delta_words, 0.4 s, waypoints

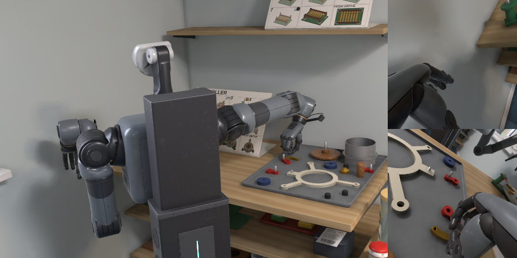R 385 699 1877, 0 100 -1, -82 0 -57, 0, tips 17 42 107, 25 58 109, 6 44 75, -13 40 67. L -487 622 1629, 0 100 0, 35 0 -94, 96, tips 17 13 122, 29 -106 123, 6 -107 125, -18 -107 121. Base. Camera 1530, -2 29 96, 100 7 0

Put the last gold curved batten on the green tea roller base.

R down 4 away 2 tipaway 0 open 10t500486500i501507500m500500500r500500500 L right 0 B500500500
